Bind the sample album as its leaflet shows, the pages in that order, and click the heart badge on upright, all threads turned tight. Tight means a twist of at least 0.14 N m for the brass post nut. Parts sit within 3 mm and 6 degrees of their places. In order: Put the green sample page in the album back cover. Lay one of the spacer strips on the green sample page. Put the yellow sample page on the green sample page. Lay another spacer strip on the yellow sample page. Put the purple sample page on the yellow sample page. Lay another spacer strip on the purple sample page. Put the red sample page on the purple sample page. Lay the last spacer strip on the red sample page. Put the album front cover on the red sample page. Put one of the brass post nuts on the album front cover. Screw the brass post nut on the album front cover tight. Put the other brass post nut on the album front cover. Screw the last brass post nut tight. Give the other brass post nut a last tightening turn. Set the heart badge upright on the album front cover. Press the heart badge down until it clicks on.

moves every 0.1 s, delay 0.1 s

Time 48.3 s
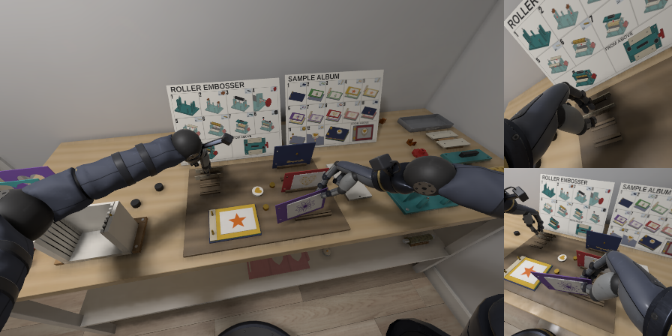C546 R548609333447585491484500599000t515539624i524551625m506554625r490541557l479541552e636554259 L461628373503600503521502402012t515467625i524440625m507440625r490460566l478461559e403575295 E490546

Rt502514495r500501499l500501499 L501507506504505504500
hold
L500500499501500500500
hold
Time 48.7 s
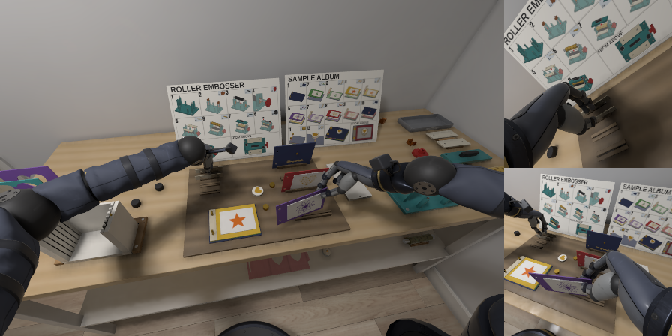C546 R548609333447585491484500599000t515538624i524551625m506554625r490542556l478542551e636554259 L461630375499600507516507402012t515467625i524440625m507439625r490460566l478461559e404576295 E490546

R500499500
R492498499 L499504500
R481496497 L499509500e500500500
R467494494 L499515500
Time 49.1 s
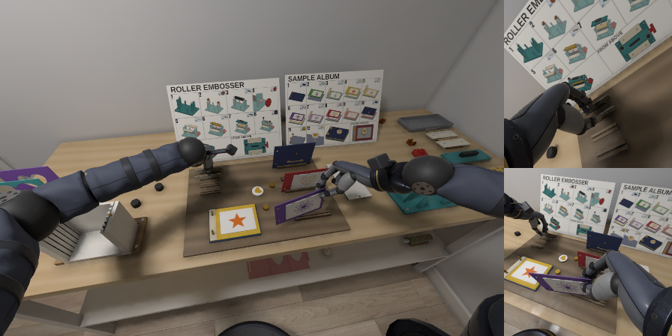C546 R544608333447585491483500599000t515538624i524551625m506554625r490542556l478542551e635555262 L461632375499600507516507402012t515467625i524440625m507440625r490460566l478461559e403577295 E490546

R455492493 L500517500t500499500i500501500m500501500
R452491495496501498500 L500515500t500494500i500505500m500505500
R455490501490503497500e475511558 L500507500
R461490507482505495500e468505562 L500503500t500494500i500506500m500505500
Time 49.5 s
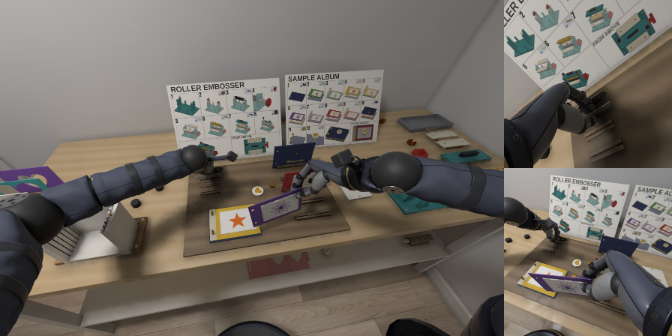C546 R526604331449585486486507599000t515538624i524551625m506554625r490542556l478542551e629561281 L461637375499600507516507402004t515463625i524443626m507443625r490460566l478461559e404579295 E490546

R467492512476507492500 Lt500495500i500506500m500505500
R474499512473507491500 L499498500t499495500m500505500
R481507510472508491500 L500496500t500495498i499502499m499501499
R487513509472508492500t503514495i497491496r500501499 L499491497499499499500t501488495i498504497m499503497r500500497l501499498
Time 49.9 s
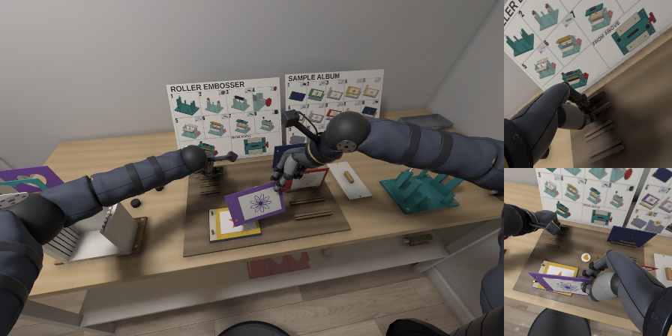C546 R515604335456580460499545589000t515538624i524551625m506554625r490542556l478542551e613561304 L461636375499600507516507402000t515461625i525447626m507447626r490460566l478461559e405579294 E490546

R489516509472508492500 L499484493498497498500t502483493i497507497m499506496
R489517508472508492500 L495482483495492493500i498507497r500500497l501499497
R488517508472508491500 L490485469490485488500i498508497r500500497e480495488
R488518508472508491500 L486488459487481484500l500500498e475497483
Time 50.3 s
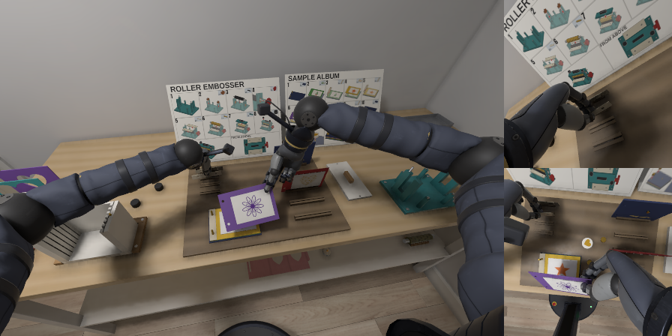C546 R510610337458562434516577562000t515538624i524551625m506554625r490543556l478542551e598564315 L459630367508600500528497404000t515458624i523446625m506446625r490460562l479460556e399577292 E490546

R488518508472508491500 L486489455487479483500r500500497l500500498e473500479
R488518507473507492500 L486491454486479483500
R487518507475507492500 L486490454485479483500r500499497l500499498
R486519506478507493500 L486491453485479482500
